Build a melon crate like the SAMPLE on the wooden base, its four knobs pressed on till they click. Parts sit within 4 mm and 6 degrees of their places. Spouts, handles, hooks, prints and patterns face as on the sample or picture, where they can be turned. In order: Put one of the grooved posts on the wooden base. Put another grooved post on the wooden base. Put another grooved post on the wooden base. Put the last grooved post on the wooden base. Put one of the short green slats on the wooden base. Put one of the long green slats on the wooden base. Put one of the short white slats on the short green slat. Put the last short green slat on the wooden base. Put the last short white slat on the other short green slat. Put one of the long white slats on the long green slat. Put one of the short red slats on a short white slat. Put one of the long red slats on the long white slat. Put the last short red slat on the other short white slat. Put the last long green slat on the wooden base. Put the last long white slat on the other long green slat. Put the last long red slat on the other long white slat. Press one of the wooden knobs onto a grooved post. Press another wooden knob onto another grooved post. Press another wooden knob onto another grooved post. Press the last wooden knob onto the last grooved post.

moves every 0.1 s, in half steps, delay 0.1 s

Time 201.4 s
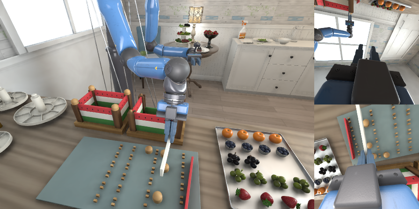C535 R509602339491592462403501526007e470563426 L566590485497500400600500497024e490579560

R493482558501470501500
R494490551501466501500
R496496550500464500500
R496498550500464500500
R496498550500464500500
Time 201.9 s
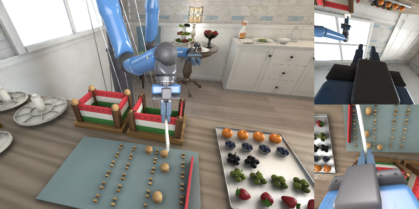C535 R507597355501592461400500497007e462571438 L566590485497500400600500497024e490579560

R497500548500464500500
R496502550500464500500
R496500550501466501500
R496500550503466500500
R496500550501464499500
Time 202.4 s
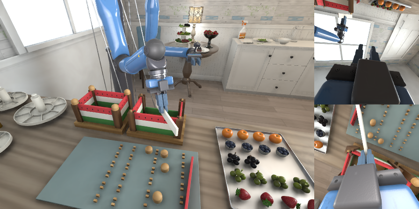C535 R506596369514592464407500463007e455576449 L566590485497500400600500497024e490579560

R494500548500464500500
R494500551500466500500
R494500551500466500500
R494500551500464500500
R496500552500464500500
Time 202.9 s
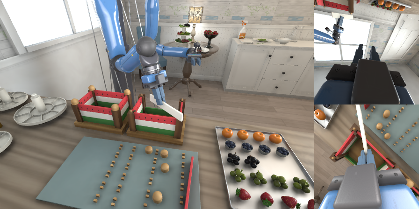C535 R504597383525592471425500434007e448579458 L566590485497500400600500497024e490579560

R496500552500464500500
R496498550501464501500
R494498551501466501500
R493500552501466499500
R494502554501466499500
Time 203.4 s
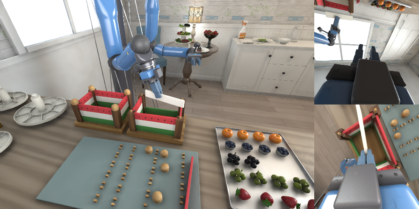C535 R503596397533592481452500412007e442580466 L566590485497500400600500497024e490579560

R493504555500470500500
R493506558500478500500
R494512542500488500500
R496514521
R499510507500498500500
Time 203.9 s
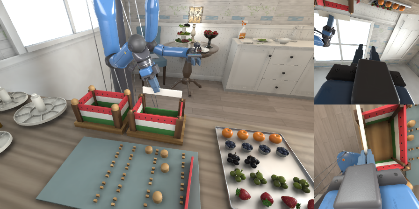C535 R501598412537592490474500403007e436580475 L565590485497500400600500497024e490579560

hold
hold
hold
R499504499
R500510497501502499500
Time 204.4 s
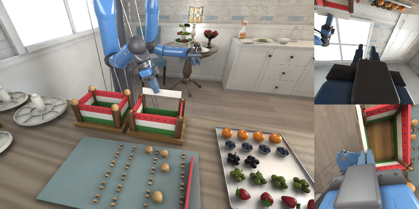C535 R501600412537592490475500403007e435579476 L566590485497500400600500497024e490579560

R501514499
R500514500
R500512500
R500512500
R500508500
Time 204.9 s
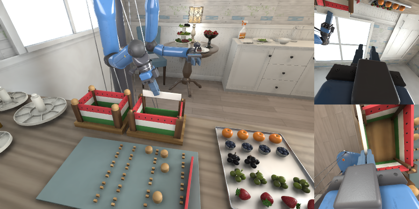C535 R501603412538592490474501403007e434579477 L566590485497500400600500497024e490579560

hold
hold
R500514500
R500530500
R499542501
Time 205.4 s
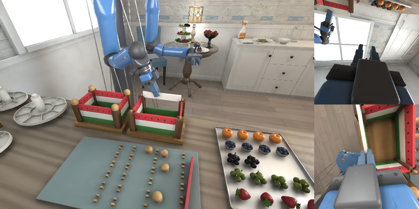C535 R501606412538592491474501403007e434579478 L566590485497500400600500497024e490579560

R499548501
R500548500
R500544500
R500532500
R500518500500500500513
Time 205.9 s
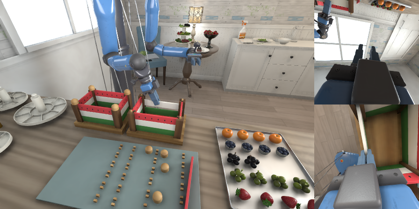C535 R501618412538592491474501403007e431579481 L566590485497500400600500497024e490579560

hold
hold
hold
hold
hold
